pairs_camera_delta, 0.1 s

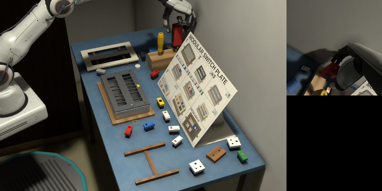R 162 -321 1759, 0 74 67, 96 -19 22, 63, tips 22 24 176, 34 108 178, 9 108 178, -14 57 94, -31 55 85. Base. Camera 1155, -1 -74 -67

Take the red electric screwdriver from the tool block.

position x=+0 y=+12 z=+11 rotation rx=+0.1 ry=+0.1 rz=-0.1 grip=-7 thumb thumb_x=+0 thumb_y=+4 thumb_z=+0 index index_x=+0 index_y=-5 index_z=+0 middle middle_x=+0 middle_y=-5 middle_z=+0 ring ring_x=+0 ring_y=+0 ring_z=+0 little little_x=+0 little_y=+0 little_z=+0
